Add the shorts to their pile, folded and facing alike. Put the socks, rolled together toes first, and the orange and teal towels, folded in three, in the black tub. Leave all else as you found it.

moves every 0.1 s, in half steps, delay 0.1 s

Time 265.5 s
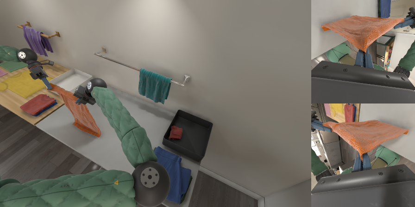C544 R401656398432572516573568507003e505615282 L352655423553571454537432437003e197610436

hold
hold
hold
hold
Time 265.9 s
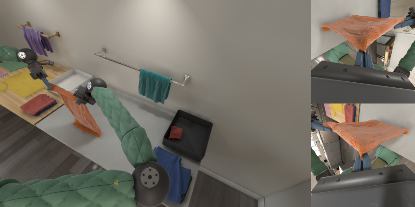C544 R401656398432572516573568507003e505615282 L352655423553571454537432437003e197610436

hold
hold
hold
hold
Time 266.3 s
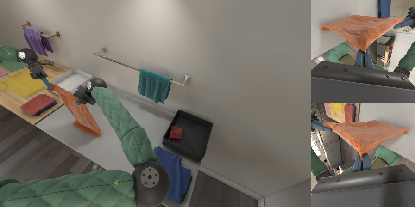C544 R401656398432572516573568507003e505615282 L352655423553571454537432437003e197610436

hold
hold
hold
hold
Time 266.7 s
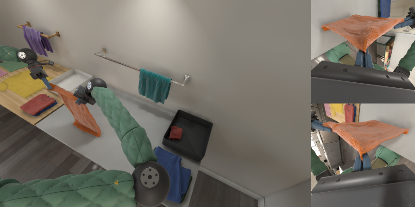C544 R401656398432572516573568507003e505615282 L352655423553571454537432437003e197610436

hold
hold
hold
hold
